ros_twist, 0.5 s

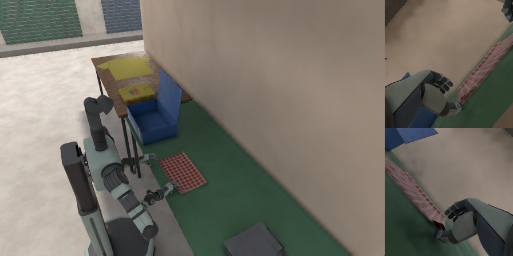R 419 -142 32, 70 16 -70, 68 16 72, 38, tips 12 14 105, 18 65 106, 3 65 105, -11 65 102. L 380 141 41, 75 -10 -65, -64 9 -76, 39, tips 12 -13 105, 18 -65 105, 3 -65 105, -11 -66 102. Base. Camera 18 -1154 1330, 37 71 -59, 89 -45 2

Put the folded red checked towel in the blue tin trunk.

right_twist: {linear: {x: 0.048, y: 0.005, z: -0.013}, angular: {x: -0.01, y: 0.07, z: 0.00}}
right_gripper: {position: 0.035}
right_thumb: {thumb_x: 0.000, thumb_y: 0.002, thumb_z: 0.000}
right_index: {index_x: 0.000, index_y: -0.002, index_z: 0.000}
right_middle: {middle_x: 0.000, middle_y: -0.002, middle_z: 0.000}
right_ring: {ring_x: 0.000, ring_y: -0.002, ring_z: 0.000}
left_twist: {linear: {x: 0.000, y: 0.000, z: 0.000}, angular: {x: 0.00, y: 0.00, z: 0.00}}
left_gripper: {position: 0.040}
left_thumb: {thumb_x: 0.000, thumb_y: 0.000, thumb_z: 0.000}
left_index: {index_x: 0.000, index_y: 0.000, index_z: 0.000}
left_middle: {middle_x: 0.000, middle_y: 0.000, middle_z: 0.000}
left_ring: {ring_x: 0.000, ring_y: 0.000, ring_z: 0.000}
cmd_vel: {linear: {x: 0.000, y: 0.000}, angular: {z: 0.000}}
